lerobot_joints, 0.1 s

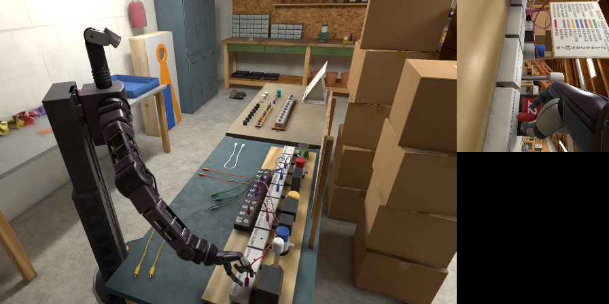R joints 13 77 -69 55 -76 -35 138, 364 -688 68, 31 -72 -62, 94 15 29, 16, tips 12 20 105, 13 60 105, 5 36 62, -9 34 54, -18 33 47. Torso joints 743. Base. Camera 136 -1191 838, 29 82 -50, 94 -35 -2
{"j1.pos": 12.6, "j2.pos": 76.6, "j3.pos": -69.3, "j4.pos": 54.9, "j5.pos": -76.0, "j6.pos": -34.6, "j7.pos": 138.1, "grip.pos": 20, "thumb_x.pos": 12.0, "thumb_y.pos": 19.6, "thumb_z.pos": 104.5, "index_x.pos": 12.5, "index_y.pos": 60.4, "index_z.pos": 105.1, "middle_x.pos": 5.2, "middle_y.pos": 36.2, "middle_z.pos": 61.6, "ring_x.pos": -8.7, "ring_y.pos": 33.9, "ring_z.pos": 54.2, "little_x.pos": -18.1, "little_y.pos": 32.9, "little_z.pos": 47.4, "t1.pos": 743.3, "forward.pos": 0.0, "left.pos": 0.0, "turn_left.pos": 0.0}

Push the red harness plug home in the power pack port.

{"j1.pos": 11.5, "j2.pos": 78.3, "j3.pos": -69.1, "j4.pos": 58.4, "j5.pos": -73.1, "j6.pos": -35.5, "j7.pos": 135.4, "grip.pos": 19, "thumb_x.pos": 12.0, "thumb_y.pos": 19.1, "thumb_z.pos": 104.4, "index_x.pos": 12.3, "index_y.pos": 59.8, "index_z.pos": 105.0, "middle_x.pos": 5.2, "middle_y.pos": 36.4, "middle_z.pos": 61.4, "ring_x.pos": -8.8, "ring_y.pos": 34.0, "ring_z.pos": 54.7, "little_x.pos": -17.9, "little_y.pos": 33.0, "little_z.pos": 48.0, "t1.pos": 743.3, "forward.pos": 0.0, "left.pos": 0.1, "turn_left.pos": 0.0}
